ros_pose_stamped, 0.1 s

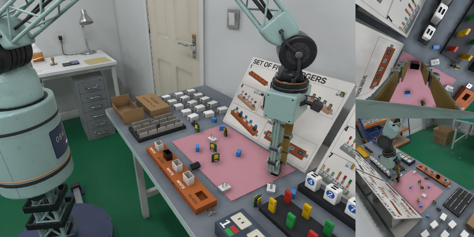R 894 -266 46, 0 0 -100, -70 -71 0, 47. Base. Camera 573 -895 536, 3 89 -45, 100 -6 -5
pose: {position: {x: 0.8940, y: -0.2663, z: 0.0458}, orientation: {x: -0.926, y: 0.378, z: 0.001, w: 0.001}}
gripper: {position: 0.0467}
base: {forward: 0.0000, left: 0.0000, turn_left: 0.000}

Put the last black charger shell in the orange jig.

pose: {position: {x: 0.8940, y: -0.2663, z: 0.0468}, orientation: {x: -0.926, y: 0.378, z: 0.000, w: 0.001}}
gripper: {position: 0.0067}
